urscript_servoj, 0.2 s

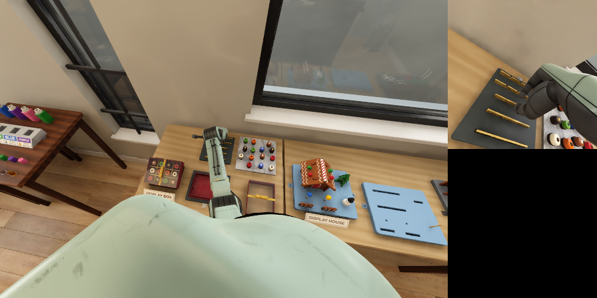R joints -53 23 71 -17 -62 29, 499 503 60, -1 -1 -100, 89 46 -1, 7, tips 20 37 149, 21 74 150, 8 53 89, -14 48 80. Torso joints 747. Base. Head 44 56. Camera 81 49 915, 40 39 -83, 69 -72 0
servoj([-0.9308, 0.4024, 1.2442, -0.3007, -1.0808, 0.5142])
rq_move(239)
set_thumb([0.020, 0.037, 0.149])
set_index([0.021, 0.074, 0.150])
set_middle([0.008, 0.053, 0.089])
set_ring([-0.014, 0.048, 0.080])
set_torso([0.747])
set_base([0.000, 0.000, 0.0000])
set_head([0.7671, 0.9789])

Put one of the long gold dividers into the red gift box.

servoj([-0.9141, 0.4929, 1.0913, -0.3149, -1.0140, 0.5397])
rq_move(253)
set_thumb([0.020, 0.040, 0.147])
set_index([0.021, 0.071, 0.149])
set_middle([0.008, 0.053, 0.088])
set_ring([-0.014, 0.048, 0.079])
set_base([0.000, 0.000, 0.0002])
set_head([0.7643, 0.9790])
